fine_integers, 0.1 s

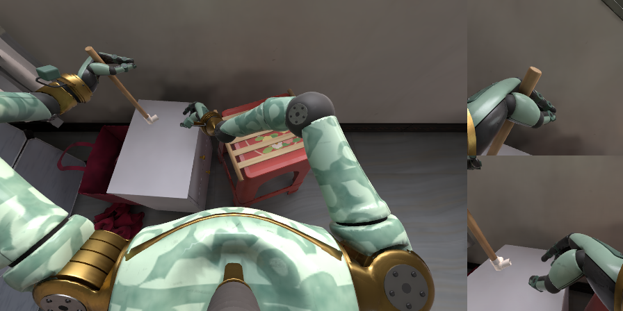R 460 158 471, 6 78 -62, 100 -8 0, 19, tips 13 17 104, 13 61 105, 5 36 62. L 504 256 638, 33 -92 -20, -94 -34 0, 0, tips 12 -33 104, 18 -40 105, 4 -41 105. Head 0 66. Camera 114 3 964, 40 0 -92, 0 -100 0
46018,15773,47095,-17600,-16193,-8551,1880,1288,1736,10412,1259,6112,10500,480,3642,6205,50405,25605,63756,16364,-11440,13290,0,1206,-3302,10434,1802,-4010,10478,356,-4058,10531,0,11517

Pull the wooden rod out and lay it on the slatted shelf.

46018,15774,47095,-17602,-16194,-8547,1916,1253,1706,10421,1241,6128,10501,552,3619,6181,50617,25192,63696,16367,-11441,13291,6,1298,-3685,10284,1829,-4003,10469,366,-3970,10468,4,11517
